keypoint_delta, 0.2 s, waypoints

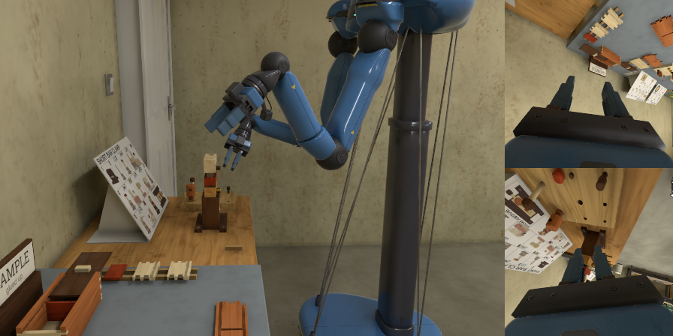R -88 384 1701, -32 69 -65, 90 43 1, 23. L -86 153 1098, -65 64 -41, 53 -1 -85, 52. Base. Camera 540, 0 23 97, 100 0 0

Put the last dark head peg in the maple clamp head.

R480553571527514494543482475 L501500499498500502498499502 B499500500
